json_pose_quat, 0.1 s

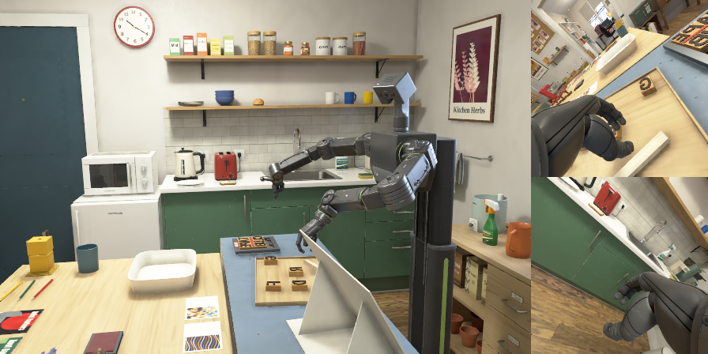R 454 -682 93, -4 -13 -99, -25 -96 14, 38, tips 13 14 104, 20 64 105, 5 64 105, -9 34 55, -18 33 50. L 494 189 76, 3 1 -100, -97 -22 -3, 26, tips 13 -20 105, 20 -59 105, 5 -58 105, -8 -33 55, -18 -33 50. Base. Camera 877 1715 610, -15 -98 -16, -99 15 -1
{"right": {"position": [0.454, -0.682, 0.093], "rotation": [0.069, 0.989, -0.129, -0.011], "gripper": 0.038, "thumb": [0.013, 0.014, 0.104], "index": [0.020, 0.064, 0.105], "middle": [0.005, 0.064, 0.105], "ring": [-0.009, 0.034, 0.055], "little": [-0.018, 0.033, 0.050]}, "left": {"position": [0.494, 0.189, 0.076], "rotation": [0.012, -0.783, 0.622, -0.011], "gripper": 0.026, "thumb": [0.013, -0.020, 0.105], "index": [0.020, -0.059, 0.105], "middle": [0.005, -0.058, 0.105], "ring": [-0.008, -0.033, 0.055], "little": [-0.018, -0.033, 0.050]}, "base": [0.000, 0.000, 0.000]}

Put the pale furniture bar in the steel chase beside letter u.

{"right": {"position": [0.455, -0.682, 0.093], "rotation": [0.069, 0.989, -0.129, -0.010], "thumb": [0.013, 0.013, 0.105]}, "left": {"position": [0.458, 0.248, 0.060], "rotation": [0.002, -0.803, 0.596, 0.001], "thumb": [0.013, -0.020, 0.104], "middle": [0.005, -0.059, 0.105], "little": [-0.018, -0.033, 0.049]}}
